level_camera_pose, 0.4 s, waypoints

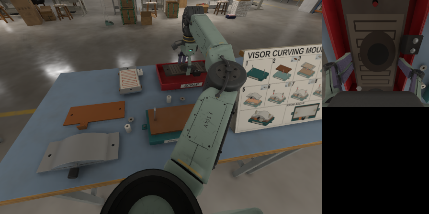R 135 372 634, 0 100 0, 18 0 -98, 110. Base. Head -10 48. Camera 1285, 0 74 67, 100 0 0
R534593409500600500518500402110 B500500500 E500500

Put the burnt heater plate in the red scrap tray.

R534595408500600500517500401098 E504499
